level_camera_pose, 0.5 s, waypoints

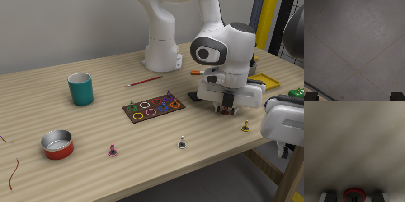R 251 494 697, 0 100 0, 95 0 -31, 38. L 307 361 348, 0 100 0, 94 0 -34, 80. Camera 508, 0 55 83, 100 0 0
R563624424500600500595500469038 L577590337500600500594500466080

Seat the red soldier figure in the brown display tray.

R563622424500600500595500469022
